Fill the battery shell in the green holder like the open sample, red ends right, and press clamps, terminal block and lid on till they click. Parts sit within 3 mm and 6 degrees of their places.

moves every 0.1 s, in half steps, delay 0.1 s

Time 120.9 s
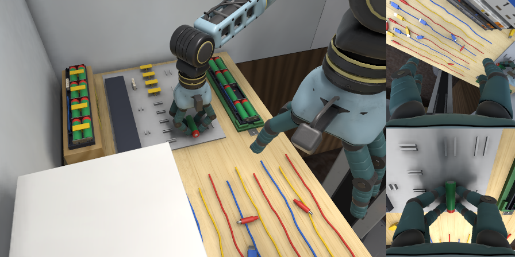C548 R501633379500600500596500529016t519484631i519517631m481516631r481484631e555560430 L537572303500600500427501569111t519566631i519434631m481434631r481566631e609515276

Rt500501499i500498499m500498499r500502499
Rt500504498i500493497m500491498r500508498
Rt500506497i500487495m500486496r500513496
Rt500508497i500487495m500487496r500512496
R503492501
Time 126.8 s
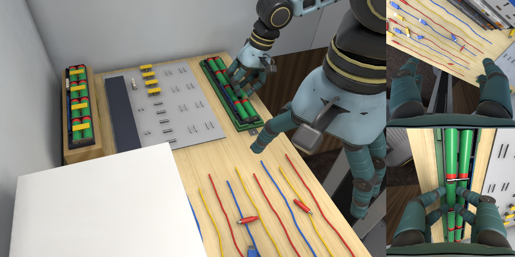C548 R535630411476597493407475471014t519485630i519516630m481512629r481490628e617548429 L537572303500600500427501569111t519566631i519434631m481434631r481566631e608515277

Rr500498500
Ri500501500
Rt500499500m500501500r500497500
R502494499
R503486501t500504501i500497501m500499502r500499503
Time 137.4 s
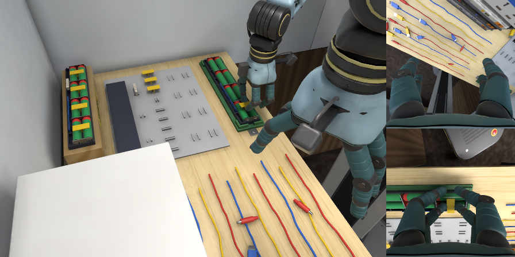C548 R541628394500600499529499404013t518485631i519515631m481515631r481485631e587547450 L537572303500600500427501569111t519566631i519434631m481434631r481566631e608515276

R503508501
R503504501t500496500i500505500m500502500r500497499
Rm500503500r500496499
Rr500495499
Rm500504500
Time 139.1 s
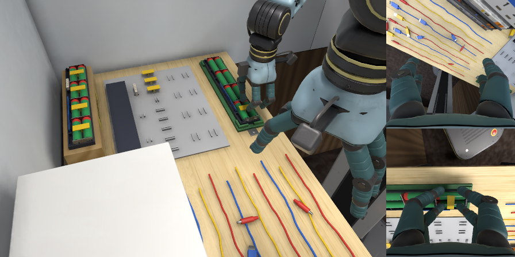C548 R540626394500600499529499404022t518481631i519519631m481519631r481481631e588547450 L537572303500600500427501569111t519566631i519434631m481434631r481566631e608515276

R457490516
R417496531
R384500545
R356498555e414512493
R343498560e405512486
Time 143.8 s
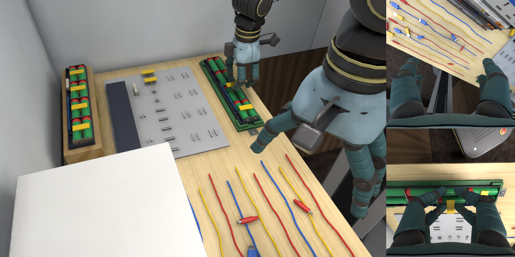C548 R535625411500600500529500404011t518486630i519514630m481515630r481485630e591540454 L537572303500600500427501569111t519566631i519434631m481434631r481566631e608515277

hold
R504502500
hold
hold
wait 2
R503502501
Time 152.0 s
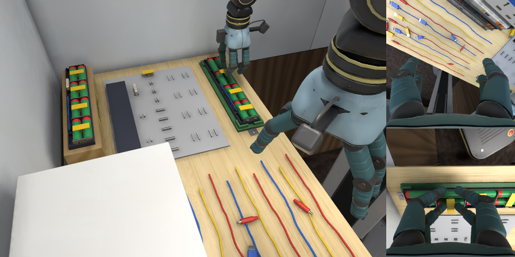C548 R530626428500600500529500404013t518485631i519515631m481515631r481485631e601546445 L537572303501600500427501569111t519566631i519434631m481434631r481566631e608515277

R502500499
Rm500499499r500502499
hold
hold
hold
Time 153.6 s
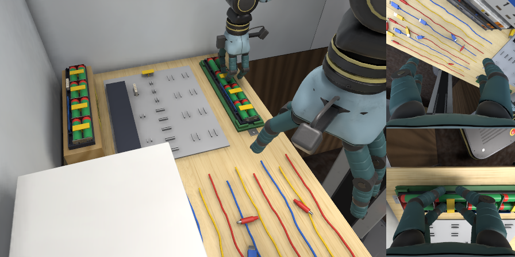C548 R530630428500600500529500404019t518482631i519518631m481517631r481483631e600548444 L537572303500600500427501569111t519566631i519434631m481434631r481566631e609515276

Rm500503500r500497500
hold
R503498501m500502500
R503490501
R503484501
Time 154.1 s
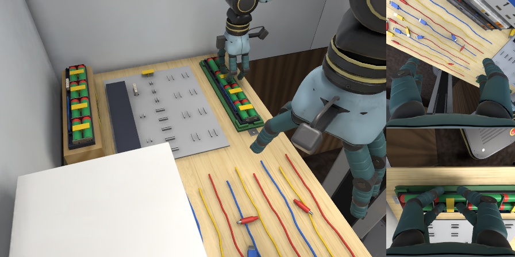C548 R530630428500600500529500404022t518481631i519519631m481520631r481480631e600548444 L537572303500600500427501569111t519566631i519434631m481434631r481566631e608515276

R502484499
R502490499m500499500r500501500
R502494499
hold
hold
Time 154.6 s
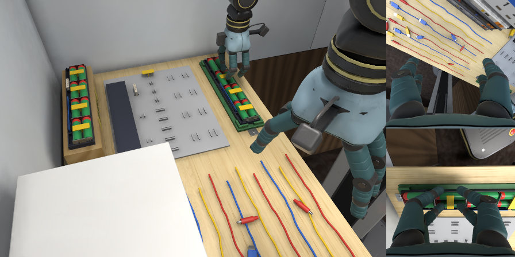C548 R530627428500600500529500404022t518481631i519519631m481520631r481480631e601547445 L537572303500600500427501569111t519566631i519434631m481434631r481566631e609515276

hold
R504488500
R500480500
R477482503
R446490510
R402498515
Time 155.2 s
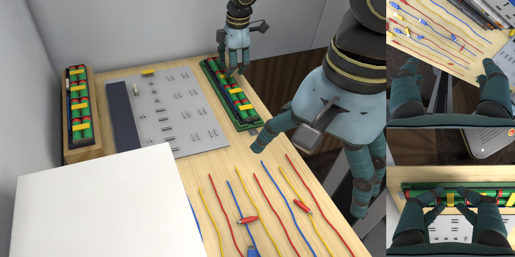C548 R528625428500600500529500404022t518481631i519519631m481519631r481481631e597547446 L537572303500600500427501569111t519566631i519434631m481434631r481566631e609515276

R365498520e377536502
R339498525e353532493
R331496526e343522484
R338498523501502502500
R353502523501502502500
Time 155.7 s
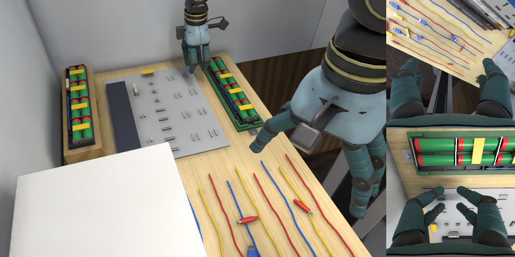C548 R496625433501600500529499404022t518481631i519519631m481519631r481481631e566553444 L537572303500600500427501569111t519566631i519434631m481434631r481566631e609515276

R382504519
R409506517
R443508509
R469508504
R488506503
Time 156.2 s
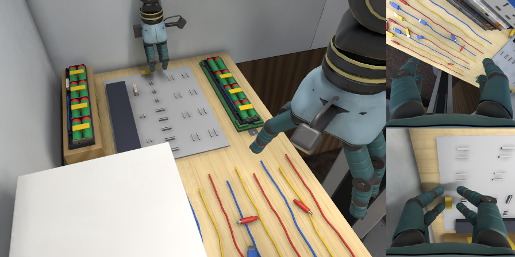C548 R474627437501600499528499404022t518481631i519519631m481519631r481481631e548551439 L537572303500600500427501569111t519566631i519434631m481434631r481566631e609515276

hold
hold
hold
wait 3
R504508498
R504518498
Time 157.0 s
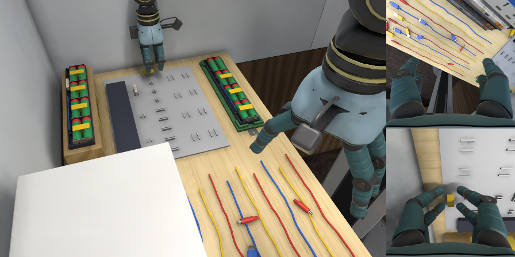C548 R472628437500600500528500404022t518481631i519519631m481519631r481481631e546551438 L537572303500600500427501569111t519566631i519434631m481434631r481566631e609515276

R504524498
R502522499
R503516501
R503508501t500504500i500496500m500496500r500504500
Rt500503499i500496499m500496499r500503499
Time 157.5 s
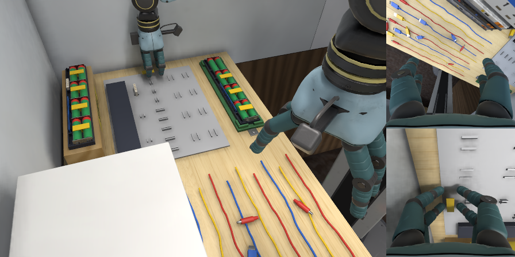C548 R472633437500600500528500404022t518481631i519519631m481519631r481481631e545552436 L537572303500600500427501569111t519566631i519434631m481434631r481566631e609515276

Rt500504500i500496500m500496500r500504500
Rt500503499i500496499m500497499r500503499
hold
Rr500501500
Rt500499501i500501501m500500501r500501501
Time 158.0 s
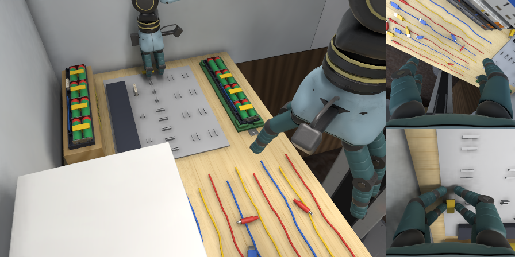C548 R472633437500600500528500404011t518486630i519513630m481515630r481485630e545552435 L537572303500600500427501569111t519566631i519434631m481434631r481566631e609515276

R504492500t500499501
R504486500
R504474498i500501500m500499500
R507466501
R526464504
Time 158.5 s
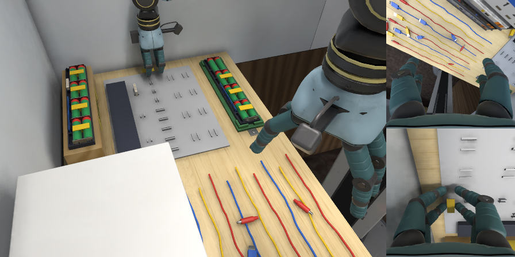C548 R472629437500600500528500404014t518485631i519515631m481516632r481485631e546551437 L537572303500600500427501569111t519566631i519434631m481434631r481566631e609515276

R553464508m500498500r500501500
R595472514
R629478522
R652488527m500498499e645498539
R661494527e650490526
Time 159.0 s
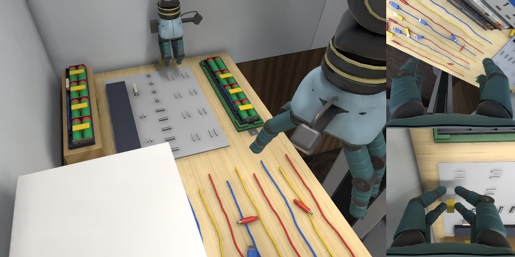C548 R493624440499600500528500404014t518485631i519515631m481515632r481485632e568551447 L537572303501600500427501569111t519566631i519434631m481434631r481566631e609515276

R654500526r500502499
R640504523499498498500
R614506519
R589508515
R558508508
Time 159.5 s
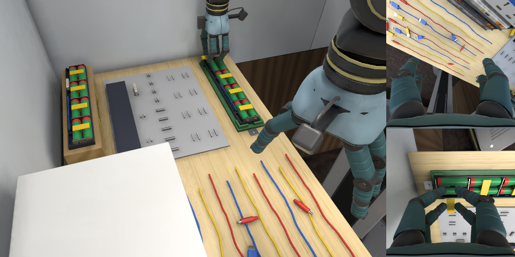C548 R521625445500600500529500404014t518485631i519515631m481515631r481485631e594546448 L537572303501600500427501569111t519566631i519434631m481434631r481566631e609515276

R535506505
R516504502r500502499
R507502501
R504502500
hold
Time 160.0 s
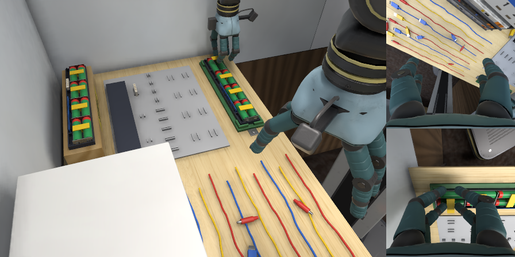C548 R525626445500600500529500404014t518485631i519515631m481515631r481485631e597545448 L537572303500600500427501569111t519566631i519434631m481434631r481566631e608515276

hold
Rm500498499
hold
hold
hold
R500502500
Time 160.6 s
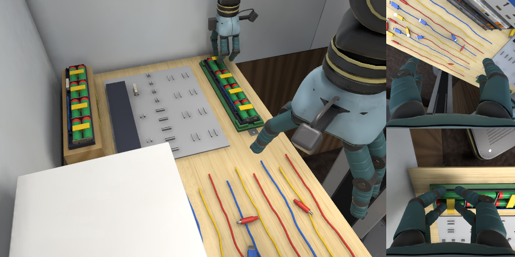C548 R525626445500600500529500404014t518485631i519515631m481515631r481485631e597545448 L537572303500600500427501569111t519566631i519434631m481434631r481566631e609515276

R500506500
R500510500
R502514499
R502514499r500502500
R502512499
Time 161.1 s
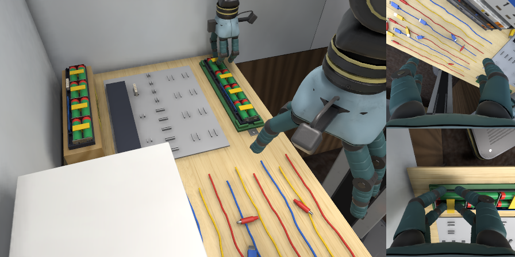C548 R525628445500600500529500404014t518485631i519515631m481515631r481485631e597546448 L537572303500600500427501569111t519566631i519434631m481434631r481566631e609515276

hold
R503504501t500496500i500504500m500503499r500498500
Rm500504499r500497499
Rm500504499r500496499
Rm500504500
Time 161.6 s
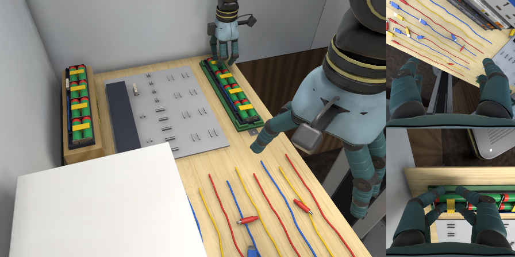C548 R525630445500600500529500404020t518482631i519518631m481517630r481484631e596547447 L537572303500600500427501569111t519566631i519434631m481434631r481566631e609515276

R503496501r500496500
R502490499
R502484499m500501501
R502484499m500500501r500499501
Rm500499501r500501501
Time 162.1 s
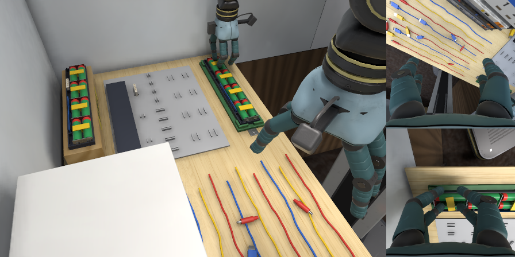C548 R525628445500600500529500404022t518481631i519519631m481520631r481480631e597546448 L537572303500600500427501569111t519566631i519434631m481434631r481566631e609515276

R503494501
Rr500501500
hold
hold
R490500496
R476504490
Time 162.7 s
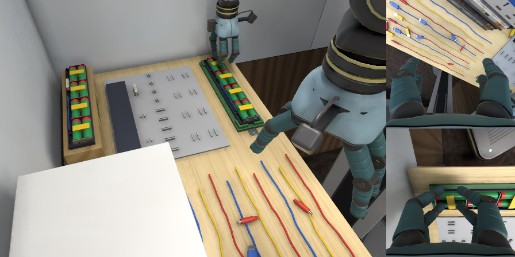C548 R525627445500600500529500404022t518481631i519519631m481519631r481481631e596546448 L537572303500600500427501569111t519566631i519434631m481434631r481566631e609515276

R476506490
R484508494
R493506499
R500504500
hold
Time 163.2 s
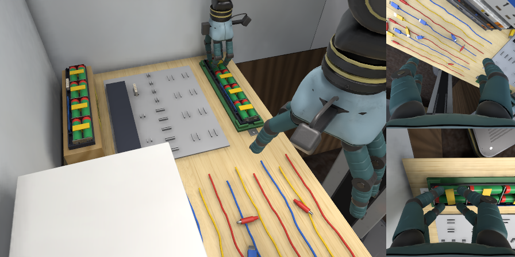C548 R520629444500600500529500404022t518481631i519519631m481519631r481481631e592548448 L537572303500600500427501569111t519566631i519434631m481434631r481566631e609515276

hold
Rt500504500i500496500m500495500r500505500
Rt500503499i500496499m500496499r500504499
R503498501
R503492501t500500499i500499499m500499499r500500499e501504497
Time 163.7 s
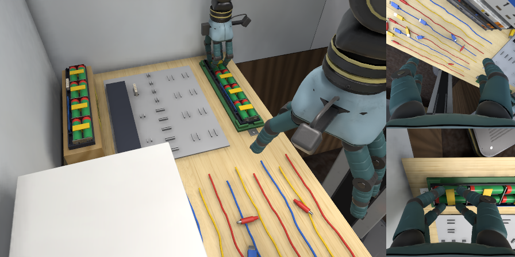C548 R521629444500600500529500404016t518484631i519516631m481516631r481484631e593548448 L537572303500600500427501569111t519566631i519434631m481434631r481566631e609515276

R502486499t500498500i500501500m500502500r500498500
R502488499i500503501m500503501r500497501
Rt500498501
hold
Ri500501500m500501500
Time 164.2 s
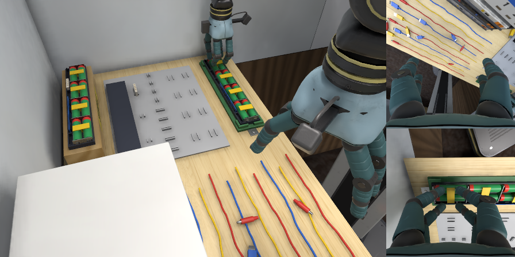C548 R520627444500600500529500404020t518481631i519518631m481518631r481482631e593548447 L537572303500600500427501569111t519566631i519434631m481434631r481566631e609515276

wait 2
R519498505t500506500i500495500m500495500r500505500
R534498509
R533498510t500506500i500495500m500495500r500505500
R519498505t500506500i500495500m500495500r500505500
R507498501t500506500i500495500m500495500r500505500
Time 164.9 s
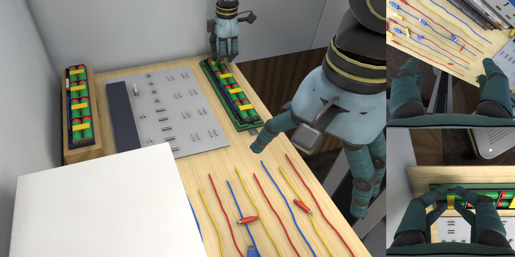C548 R525627445500600500529500404008t518488631i519513631m481513631r481487631e597546447 L537572303500600500427501569111t519566631i519434631m481434631r481566631e609515276

Rt500506500i500495500m500495500r500505500
Rt500505500i500495500m500495500r500505500
Ri500495500m500495500r500505500
R503502501t500502499i500498499m500498499r500502499
R504508500t500504498i500496498m500496498r500504498
